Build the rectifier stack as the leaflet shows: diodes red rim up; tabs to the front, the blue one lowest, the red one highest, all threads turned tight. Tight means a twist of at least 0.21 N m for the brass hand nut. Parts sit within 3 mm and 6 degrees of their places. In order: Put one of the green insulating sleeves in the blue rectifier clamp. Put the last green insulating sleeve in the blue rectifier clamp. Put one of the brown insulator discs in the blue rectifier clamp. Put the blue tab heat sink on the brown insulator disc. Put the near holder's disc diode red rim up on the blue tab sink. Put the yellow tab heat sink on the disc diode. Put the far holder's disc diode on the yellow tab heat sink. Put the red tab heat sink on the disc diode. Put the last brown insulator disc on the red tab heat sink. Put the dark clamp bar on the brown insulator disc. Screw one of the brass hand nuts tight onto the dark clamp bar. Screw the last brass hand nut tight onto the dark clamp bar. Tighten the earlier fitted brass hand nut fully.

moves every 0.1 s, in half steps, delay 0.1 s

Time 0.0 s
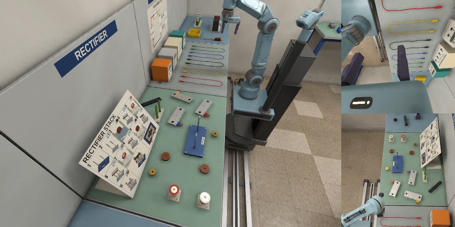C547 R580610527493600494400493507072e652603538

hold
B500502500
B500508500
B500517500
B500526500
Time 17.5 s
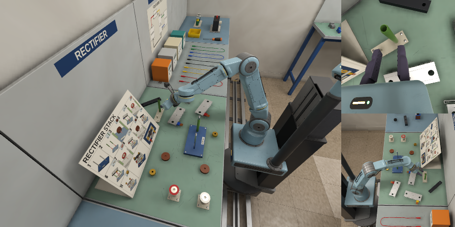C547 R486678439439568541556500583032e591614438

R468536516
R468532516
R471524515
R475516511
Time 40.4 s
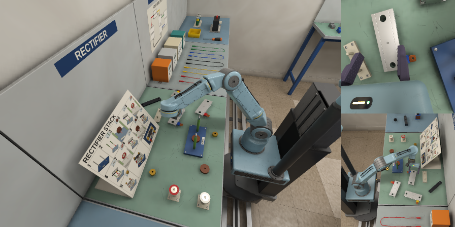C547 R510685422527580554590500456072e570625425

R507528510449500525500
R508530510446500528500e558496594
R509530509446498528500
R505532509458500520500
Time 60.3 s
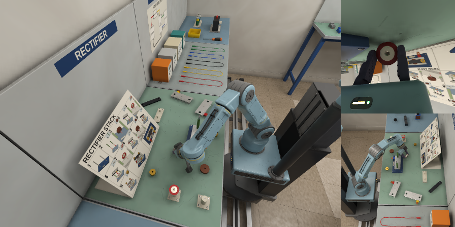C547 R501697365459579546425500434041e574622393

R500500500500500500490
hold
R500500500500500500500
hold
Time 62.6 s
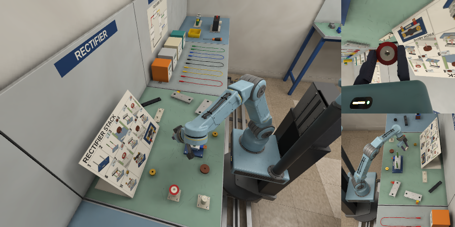C547 R501666367460579546425500434041e584616395

B500464501
B500474500
hold
hold
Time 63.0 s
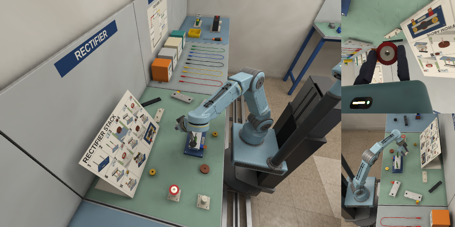C547 R505666380459579546425500434041e587616408

hold
hold
hold
hold
R509500500494480493500
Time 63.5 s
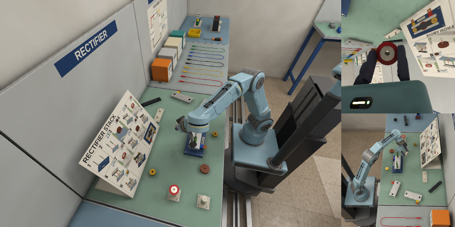C547 R505666379459579546425500434041e587616408

R518502499489458486500
R530500501485440480500
R538504498484426473500
R542502499487424470500
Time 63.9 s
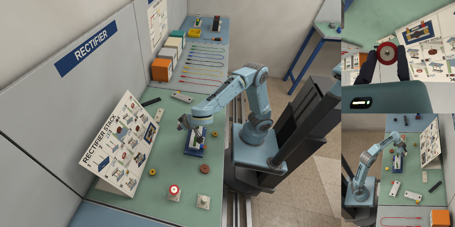C547 R508666379457585529446501416041e593611415

R539502500492426470500
R539502502496428470500e509496539
R540500505501428470500e493502539
R541500506505426469500e486506531
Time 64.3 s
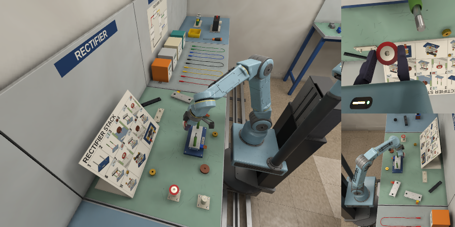C547 R517667379469595501499501400041e600608425

R543502506510424469500
R546502510517420468500
R547500513520416470500
R547500513526410472500
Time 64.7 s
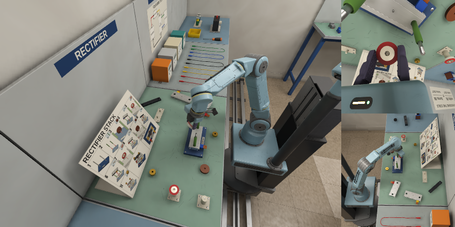C547 R526667381493600497554501416041e596610430

R546500514530408476500
R542504515536408483500
R538508517538404489500e514494484
R530514516539404496500e525488487
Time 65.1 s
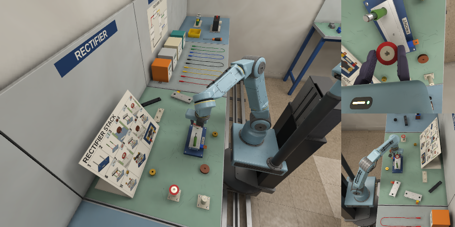C547 R536668384506598521595501470041e594611427

R520520514540404503500e542484486
R514526508539402511500e559480487
R508532506536406518500e570476490
R504532502528416521500e577478491
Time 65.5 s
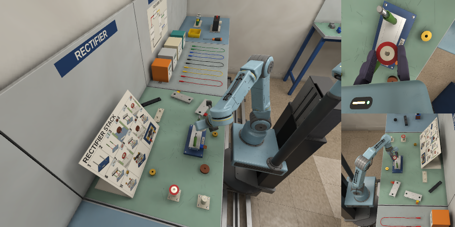C547 R541672387479587545591500542041e603607425

R501528498521428521500e583480487
R501526498515436520500e589484479
R502522496511442520500
R502520496507452519500
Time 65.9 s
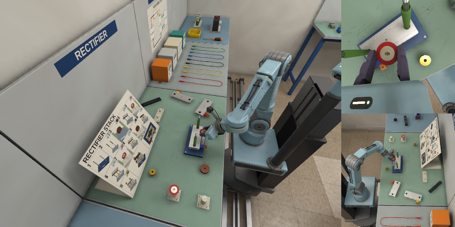C547 R542679387442572537553500585041e620603421

R502512496504472511500
hold
hold
R500500500
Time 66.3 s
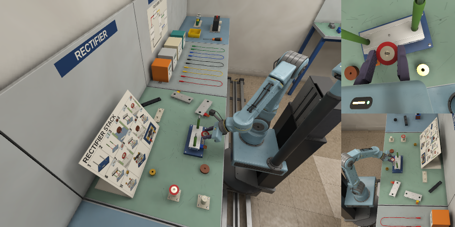C547 R542681386429565525532499595041e631602416

hold
R499500502
R489502504
R474508508
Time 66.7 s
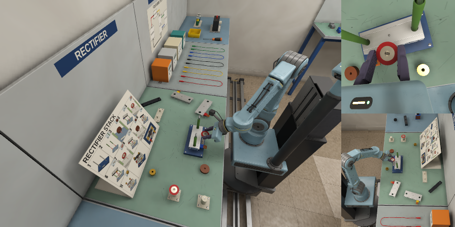C547 R542682386429566525533500595041e631602417

R459512512
R454514514
R464516512
R477518507
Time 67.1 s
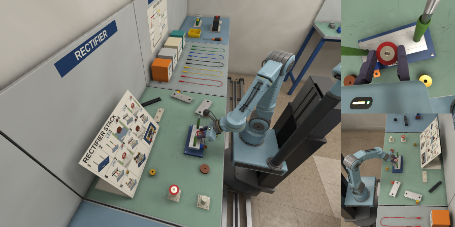C547 R535684389429566525533500594041e618603423

R490518502
R497518501
hold
R502506501
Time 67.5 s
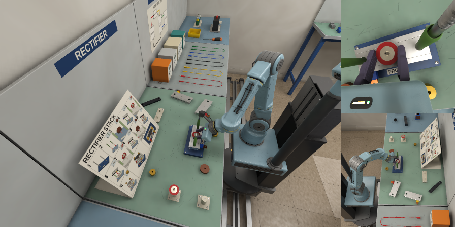C547 R531687390428565525533500594041e611605426

hold
hold
R500500500500500500500
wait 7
R500500500500500500515
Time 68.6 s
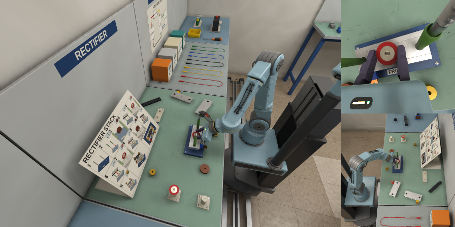C547 R531687390428565525533500594041e611605426

hold
hold
hold
hold
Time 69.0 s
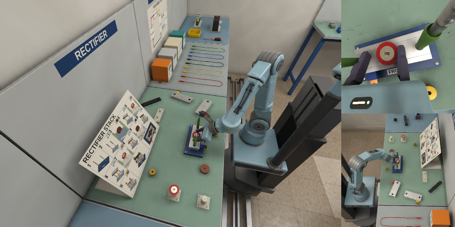C547 R531687390428565525533500594056e611605426

hold
R504500502
R507498503501500498500
R520484500
R534470493
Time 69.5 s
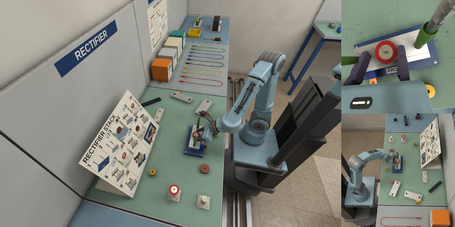C547 R533687390429565525533500595056e612605425

R550466486
R556472484
R553484485
R542494490
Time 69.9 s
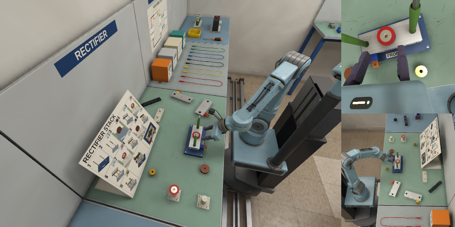C547 R543680387428565525533500595056e633602416

R521500497
hold
hold
hold
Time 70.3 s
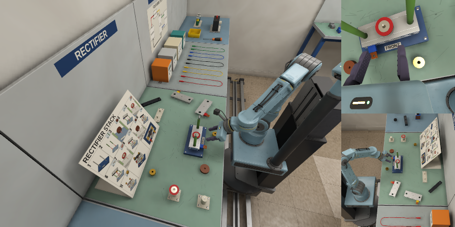C547 R547680386429565525533500595056e641603411

hold
B500495500
B500486500
B500476500
B500467500
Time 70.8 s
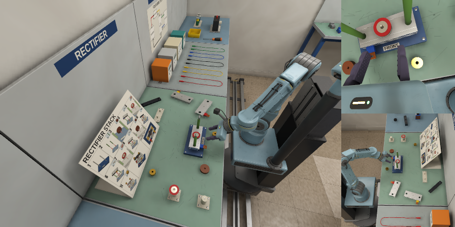C547 R548680388429565525533499594056e642603414

B499459499
B499451499
B500446500
B500440500
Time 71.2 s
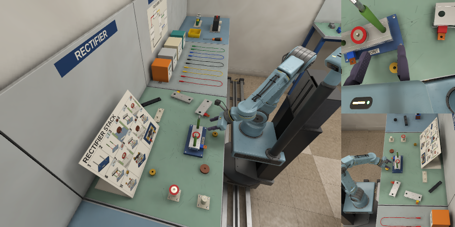C547 R552680405429565525533500594056e646603430

B499437499
B499434499
B500434499
B500434500
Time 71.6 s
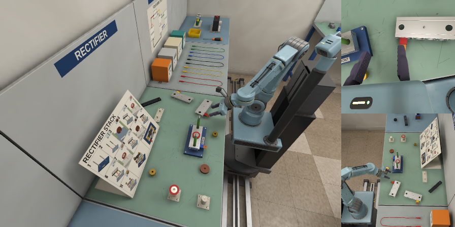C547 R558680432429565525533500594056e652603457

B499437500
B499440500
B500446499
B500453499
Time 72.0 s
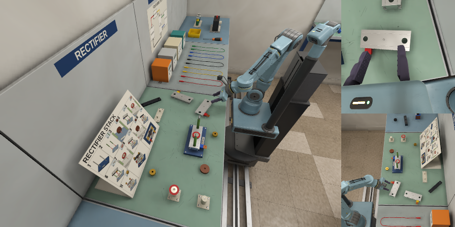C547 R565680459429565525533500594056e659603484

B500460499
B500468500
B500477500
B500487500
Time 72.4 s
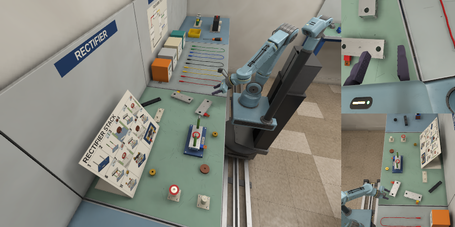C547 R569680477429565525533500594056e663603502

hold
hold
hold
hold
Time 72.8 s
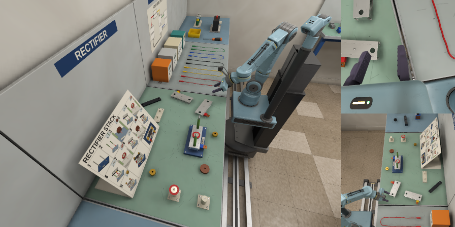C547 R570680480429565525533500594056e664603505

hold
R482502501497502497516
R462502501497504492500
R442504502497506488500
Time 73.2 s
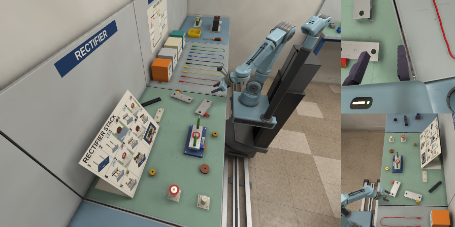C547 R567680480430567525534500594062e661603506

R436504502495508487500e381506560
R427506502492508483500
R417506500493508481500
R406506504491510481500
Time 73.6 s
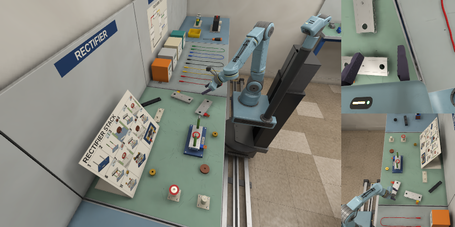C547 R553681481440576526540500592072e637604518

R404506505489512480500
R406506504489512480500
R405506501489510480500
R414506501490510482500
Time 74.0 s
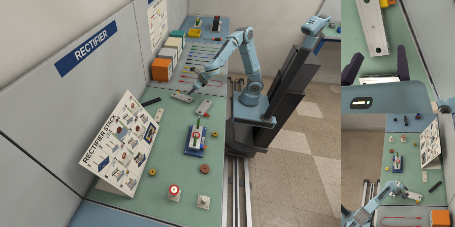C547 R532683482455586524547500588072e612613524

R436504502492508488500
R458502501494504493500e458530501
R483498499
hold
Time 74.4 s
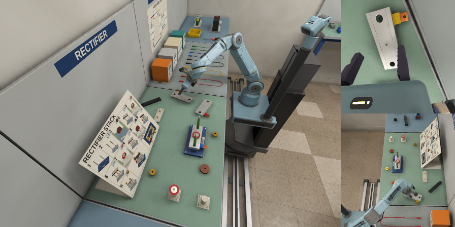C547 R519684482464591522552500586072e598622524

hold
hold
R497516501491500485500
R497530501483500470500
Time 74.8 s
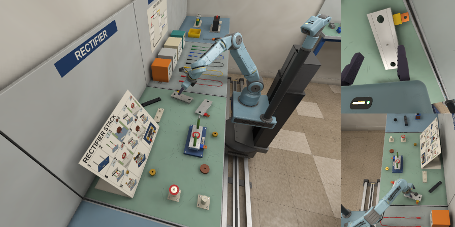C547 R520684481465591521551500586072e598622525

R497544503475500458500
R503548499472498454500
R498548499481498465500
R499542497489500480500
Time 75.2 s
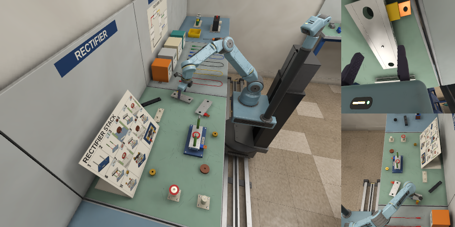C547 R519693482494600503551500586072e588631529

R500534496495500491500
R499528497
R498516495
R498504495500500500460
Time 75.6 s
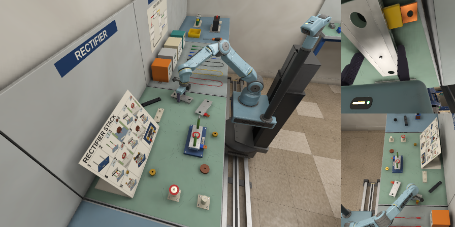C547 R519700481500600500551500586072e583637531

R499500497500500500460
R500500500500500500460
R500500500500500500460
R499500502500500500490
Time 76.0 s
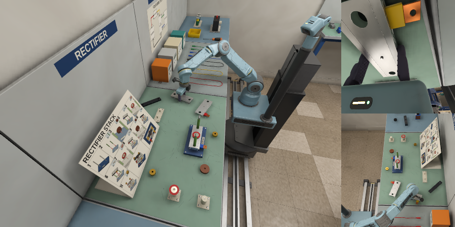C547 R519700480500600500551500586056e582637530

R499500502500500500490
R500500500500500500490
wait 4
R500492500
R500482500e501498503
